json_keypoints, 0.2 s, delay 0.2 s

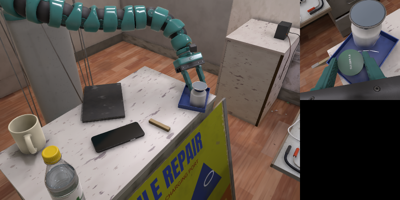R 667 339 840, 67 -9 -74, -12 -99 1, 50. Camera 1159 -260 1363, -63 47 -62, 61 80 -1
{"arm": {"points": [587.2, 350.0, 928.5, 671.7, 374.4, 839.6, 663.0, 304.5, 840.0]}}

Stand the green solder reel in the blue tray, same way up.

{"arm": {"points": [586.4, 350.2, 924.1, 670.3, 370.0, 835.3, 662.9, 309.8, 835.6]}}
